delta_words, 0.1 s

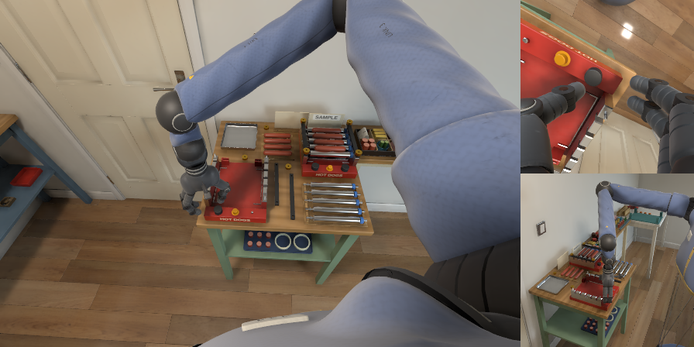R -173 674 419, 0 100 0, -92 1 -38, 58, tips 0 -41 177, 15 39 178, -15 40 178. Base. Head -19 51. Camera 781, 0 78 63, 100 0 0

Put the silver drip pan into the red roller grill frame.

R right 6 up 29 away 34 cw 2 open 41t500479500i500521500m500521500 B500500500
